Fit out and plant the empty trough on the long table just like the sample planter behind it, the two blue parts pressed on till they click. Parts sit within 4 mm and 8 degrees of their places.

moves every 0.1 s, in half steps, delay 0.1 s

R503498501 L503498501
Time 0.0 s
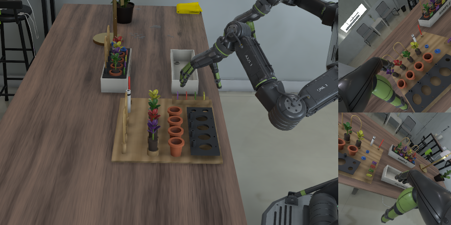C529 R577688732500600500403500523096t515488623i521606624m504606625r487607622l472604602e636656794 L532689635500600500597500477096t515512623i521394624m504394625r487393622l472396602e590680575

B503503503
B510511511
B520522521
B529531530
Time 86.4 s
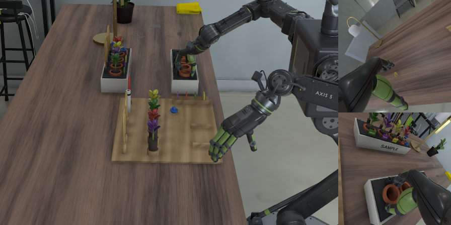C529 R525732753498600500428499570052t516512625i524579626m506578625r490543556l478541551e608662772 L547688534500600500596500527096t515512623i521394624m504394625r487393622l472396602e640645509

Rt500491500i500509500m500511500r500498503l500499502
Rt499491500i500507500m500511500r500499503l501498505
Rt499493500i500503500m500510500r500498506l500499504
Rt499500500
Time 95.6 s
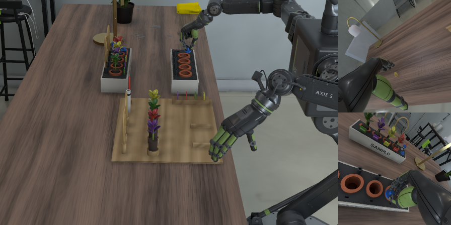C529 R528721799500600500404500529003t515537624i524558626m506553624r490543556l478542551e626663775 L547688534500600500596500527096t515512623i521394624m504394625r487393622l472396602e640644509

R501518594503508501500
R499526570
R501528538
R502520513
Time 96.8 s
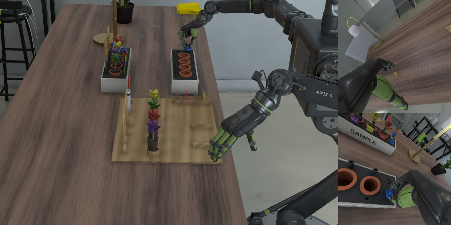C529 R529727817500600500406500533003t515537624i524558626m506553624r490543556l478542551e616663774 L547688534500600500596500527096t515512623i521394624m504394625r487393622l472396602e640645509

R501496497
hold
hold
R501498497
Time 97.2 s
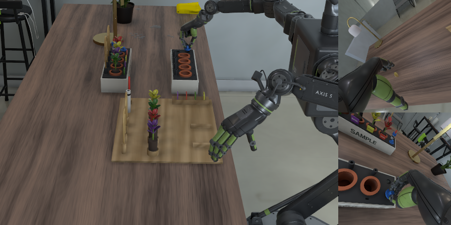C529 R529727817500600500406500533003t515537624i524558626m506553624r490543556l478542551e616663774 L547688534500600500596500527096t515512623i521394624m504394625r487393622l472396602e640645509

hold
hold
R499498498
R499502498502500499500i498489496m500498499
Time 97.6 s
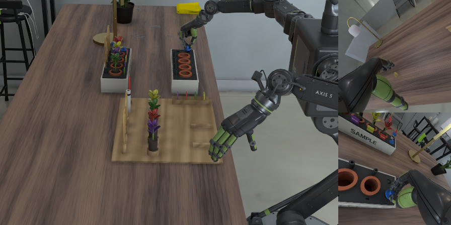C529 R529727817500600500406500533003t515537624i524558626m506553624r490543556l478542551e616663774 L547688534500600500596500527096t515512623i521394624m504394625r487393622l472396602e640645509

R499506498
R502508499
R502506499t502509497i497491497m500499500
R500504500
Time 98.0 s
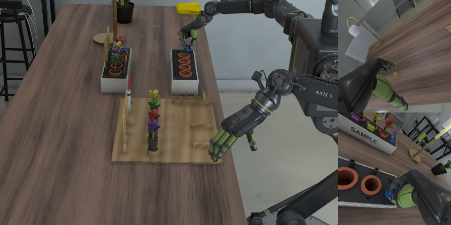C529 R529729817500600500406500533004t514537624i525558626m506553624r490543556l478542551e616663774 L547688534500600500596500527096t515512623i521394624m504394625r487393622l472396602e640645509

R499504498
R499508498
R500510500
R500508500
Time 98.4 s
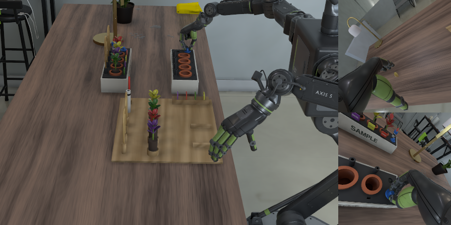C529 R529731817500600500406500533004t515536624i524558626m506553624r490543556l478542551e615663774 L547688534500600500596500527096t515512623i521394624m504394625r487393622l472396602e640644509

R502512499
R502516499t502512496m500499499
R502520499t502514495i498490496m500498498
R500524500m500498499
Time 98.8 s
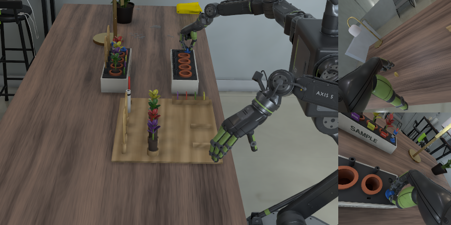C529 R529731817499600501406499534004t514536624i523558626m506553624r490543556l478542551e615663774 L547688534499600500596500527096t515512623i521394624m504394625r487393622l472396602e640644509

R500528500
R500534500t502513496i499493498m500498499
R500538500t501508498i500495499m500501500r500500501l501499501
R496506505499500498500r500499503l501499502
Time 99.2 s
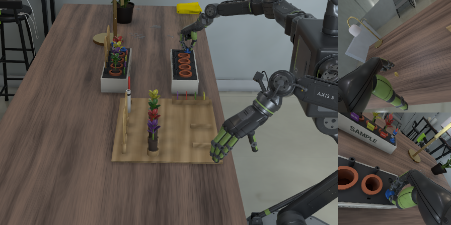C529 R529731817498600501406498534004t514536624i524558626m506552624r490543556l478542551e614664774 L547689533499600500596501527096t515512623i521394624m504394625r487393622l472396602e640644509

hold
Rm500499499r500499502l500499502
Rm500499500
R500506500r500500501
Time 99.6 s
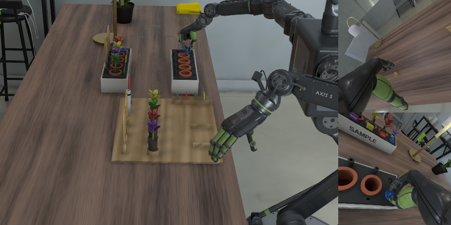C529 R528731818499600500406499534005t514535625i524557626m506553624r490542559l478540554e614664774 L547688534500600500596500527096t515512623i521394624m504394625r487393622l472396602e640645509

Rt501511497i498495498
Rt501507498i499496499
R500502500t500502500i500499500
R498500501t500498500i500501500m500502500r500500499
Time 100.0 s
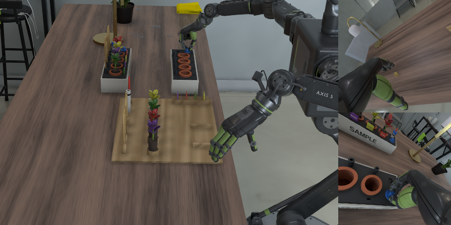C529 R528731818499600500406499534005t514535625i524557626m506553624r490542560l478540554e614664774 L547688534500600500596500527096t515512623i521394624m504394625r487393622l472396602e640645509

R498494501t500496500i500504500m500504500
R500490500t500494499i500508499m500508500r500499500
R500484500t501492500i500510500m500511501r500498503l500499502
R501484497t501495500i500506500l501499504
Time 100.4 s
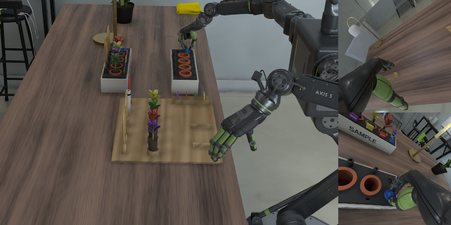C529 R528730818499600500406499534016t514530624i524562625m506559624r490541559l478540554e614663774 L546688534500600500596500527096t515512623i521394624m504394625r487393622l472396602e640645509

R501490497t501498500r500498503
Rr500500502l501500503
Rt500501500r500500502l500500502
Rr500500502
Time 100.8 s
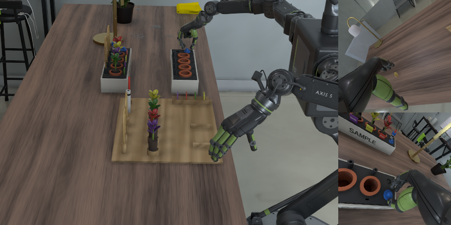C529 R528728818499600500406499534025t515527624i524567626m506566625r490539563l479539558e615663774 L547688534500600500596500527096t515512623i521394624m504394625r487393622l472396602e640645509

Rr500500502l500500501
hold
R499496498t500497500i499503500m501504500r500501501
R499488498
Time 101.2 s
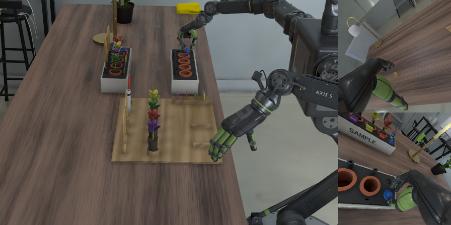C529 R528728818499600500406499534025t515527625i524567626m506567625r490540565l479539559e615663774 L547688534500600500596500527096t515512623i521394624m504394625r487393622l472396602e640645509

R498480494
R495476482500496500500
R487474463500494500500
R475476435500492500500
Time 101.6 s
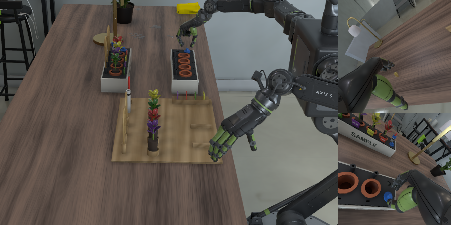C529 R527724814499600500405499532030t515524625i523570626m507570625r490540566l479539559e617662774 L547688534500600500596500527096t515512623i521394624m504394625r487393622l472396602e640645509

R465478413500492500500
R460484402500494500500
R459486397500494500500
R459490397500492500500
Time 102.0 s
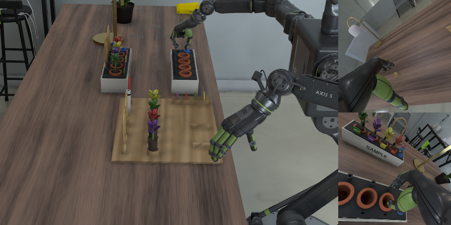C529 R519721797499600500404499527030t515524625i523570626m507570625r490540566l479539559e617662774 L547688534500600500596500527096t515512623i521394624m504394625r487393622l472396602e640645509

R459490397500492500500
R460490399500492500500
R460490399499492498500e460490491
R459490397499492498500e453486488 Le500500500
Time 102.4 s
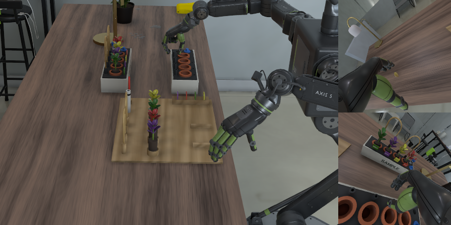C529 R510719775499600501402499522030t515524625i523570626m507570625r490540566l479539559e612662773 L546688534500600500596500527096t515512623i521394624m504394625r487393622l472396602e640645509

R459488397500492500500
R460488399500492500500
R459486397500492500500
R460490399500492500500
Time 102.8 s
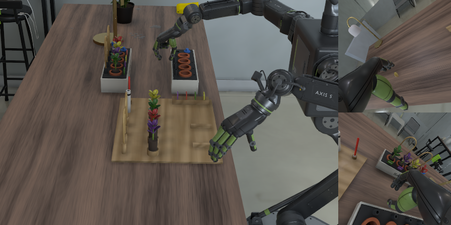C529 R501717753499600500401499516030t515524625i523570626m507570625r490540566l479539559e601660770 L546688534500600500596500527096t515512623i521394624m504394625r487393622l472396602e640645509

R460490399500492500500
R460490399500490500500e436488463
R462490398500492500500e436488459
R462488398500492500500e438490455
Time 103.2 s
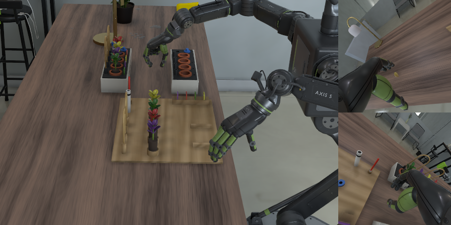C529 R492715731500600501400500509030t515524625i523570626m507570625r490540566l479539559e587658763 L546688534500600500596500527096t515512623i521394624m504394625r487393622l472396602e640645509

R460488399500492500500e435492447
R457490401500492500500e435490440
R455496405500492500500
R452506414498492501500
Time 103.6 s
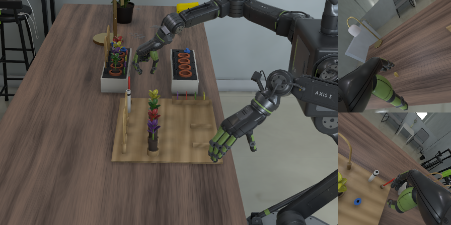C529 R482713709500600501400500503030t515524625i523570626m507570625r490540566l479539559e572656752 L546689534500600500596500527096t515512623i521394624m504394625r487393622l472396602e640645509

R451518432498494501500
R451526453
R455530473501498502500
R466526489
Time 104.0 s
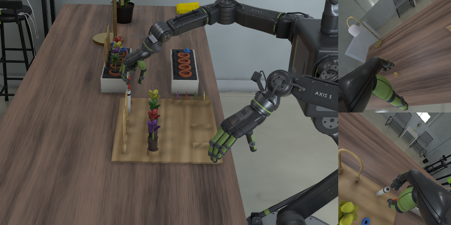C529 R471718695500600500400500500030t515524625i523570626m507570625r490540566l479539559e561658738 L546689534500600500596500527096t515512623i521394624m504394625r487393622l472396602e640644509

R480518499
R492508503
hold
hold
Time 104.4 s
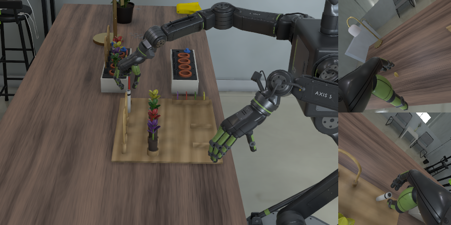C529 R467721694500600501400500499030t515524625i523570626m507570625r490540566l479539559e557662733 L546689534500600500596500527096t515512623i521394624m504394625r487393622l472396602e640644509

hold
hold
hold
hold
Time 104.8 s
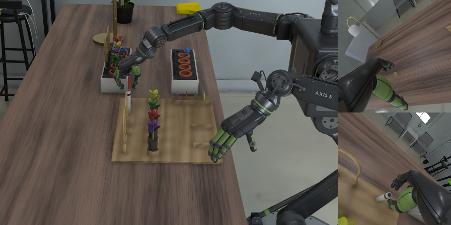C529 R467721694500600501400500499030t515524625i523570626m507570625r490540566l479539559e557662733 L546689534500600500596500527096t515512623i521394624m504394625r487393622l472396602e640644509

R502498503
R503498505
hold
hold
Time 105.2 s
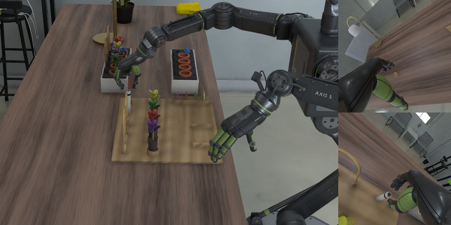C529 R467721695500600501400500499030t515524625i523570626m507570625r490540566l479539559e558662733 L546689534500600500596500527096t515512623i521394624m504394625r487393622l472396602e640644509

R503500501
R503506501
R501514502
R501522502
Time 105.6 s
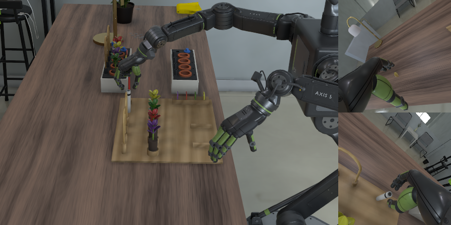C529 R467723695500600501400500499030t515524625i523570626m507570625r490540566l479539559e558663733 L546689534500600500596500527096t515512623i521394624m504394625r487393622l472396602e640644509

R500526500499500498500
R501524502
R503518501e496500493
R502508503e499500498
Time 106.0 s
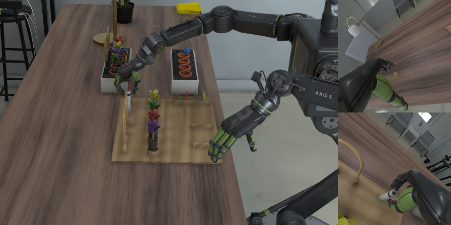C529 R467728694501600500400501499030t515524625i523570626m507570625r490540566l479539559e557665732 L546689534500600500596500527096t515512623i521394624m504394625r487393622l472396602e640644509

Re500502500
hold
hold
Rt500506500i500494500m500495500
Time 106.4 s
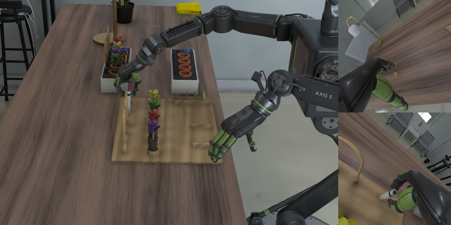C529 R467729695501600500400501499030t515524625i523570626m507570625r490540566l479539559e557665732 L546689534500600500596500527096t515512623i521394624m504394625r487393622l472396602e640645509

hold
Rt500506500i500494500
Rt500505500i500494500m500495500
Rt500505500i500494500
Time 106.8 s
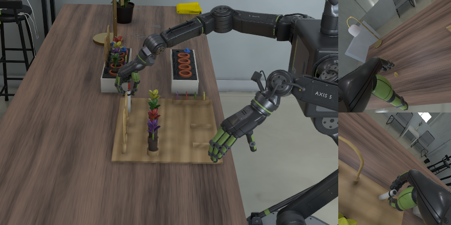C529 R467729695501600500400501499017t515531625i523562626m507564625r490540566l479539559e557665732 L546689534500600500596500527096t515512623i521394624m504394625r487393622l472396602e640645509

Rt500505500i500494500m500495500
Rt500500499i500499499m500495500
Rm500495500
Rt501500499m500495500
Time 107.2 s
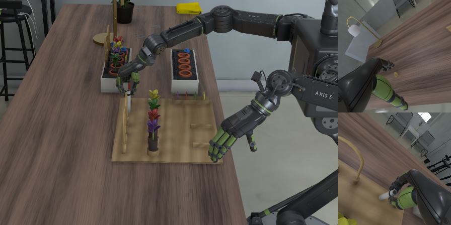C529 R467729695501600500400501499013t514532625i524560626m507559625r490540566l479539559e557665732 L546689534500600500596500527096t515512623i521394624m504394625r487393622l472396602e640645509

Rm499500500
Rt500506499i500497500m499499499
Rt500507499r500500497l500500497
Rt500506499
